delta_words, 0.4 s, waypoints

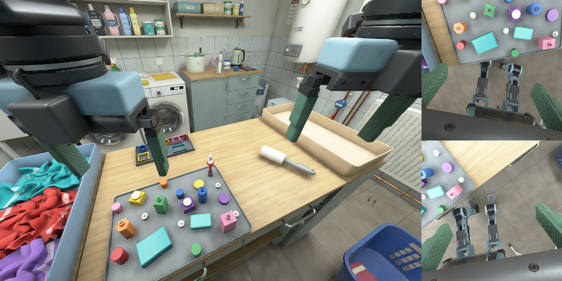R 191 128 183, 0 100 0, 100 0 0, 110. L -129 154 137, 0 100 0, 100 0 0, 110. Base. Head 0 38. Camera 470, 0 62 79, 100 0 0

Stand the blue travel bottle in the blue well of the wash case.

R left 1 up 1 near 1 L near 1 tipaway 0 B463536357
